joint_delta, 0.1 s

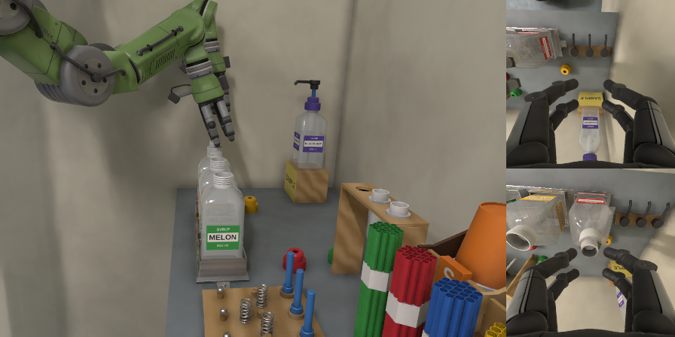R joints -45 14 27 74 121 125 88, 498 136 976, 34 -1 -94, 3 100 0, 38, tips 18 -27 147, 18 27 147, -18 26 146, -18 -27 146. L joints 17 -4 52 76 125 148 9, 527 315 1024, 21 -2 -98, 11 99 0, 36, tips 18 26 147, 18 -26 146, -18 -26 146, -18 26 146. Torso joints 799. Base. Camera 314 -778 1156, 27 92 -27, 96 -27 5

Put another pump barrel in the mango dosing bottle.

R508491530509469540465491t500505498i500493498m500493498r500507499 L500500500500500500500501t500500500i500499500m500500500r500500500 B500500500
